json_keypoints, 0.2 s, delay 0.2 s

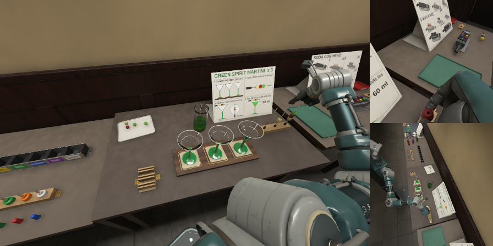R 197 -793 1034, 41 -11 -91, -27 -96 0, 6, tips 16 31 124, 16 59 126, 7 45 63, -10 43 56, -22 42 51. Base. Head -38 46. Camera 114 -56 1419, 55 -42 -72, -61 -79 0
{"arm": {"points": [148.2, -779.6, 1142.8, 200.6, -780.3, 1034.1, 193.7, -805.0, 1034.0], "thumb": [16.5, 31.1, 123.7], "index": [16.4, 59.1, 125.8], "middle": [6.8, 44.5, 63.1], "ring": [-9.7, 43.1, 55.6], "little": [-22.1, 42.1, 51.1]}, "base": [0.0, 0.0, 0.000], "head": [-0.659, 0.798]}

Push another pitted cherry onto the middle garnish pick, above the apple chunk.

{"arm": {"points": [149.6, -785.5, 1126.7, 201.3, -789.1, 1018.0, 195.9, -808.3, 1017.9], "thumb": [16.5, 43.1, 120.7], "index": [17.6, 46.8, 121.7], "ring": [-9.8, 43.3, 55.4], "little": [-21.8, 42.1, 51.2]}, "base": [0.0, 0.2, 0.000], "head": [-0.656, 0.799]}
